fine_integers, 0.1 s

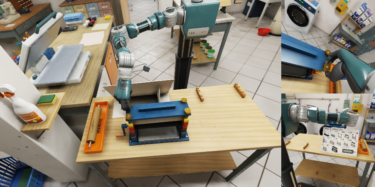R 605 -431 1076, 2 0 -100, 98 -21 2, 18, tips 8 31 123, 24 63 124, 6 65 124, -10 41 57, -21 41 52. Base. Camera 1078 -308 1630, -70 -8 -71, -2 99 -10
60541,-43142,107620,24345,19571,225,1846,782,3062,12272,2444,6349,12444,635,6467,12445,-960,4094,5715,-2149,4059,5182,0,0,0

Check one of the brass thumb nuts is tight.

60644,-43094,107695,27543,14648,204,327,2164,5026,11627,2162,5557,12161,584,5396,12021,-1011,4140,5668,-2145,4150,5091,-4,-9,-2
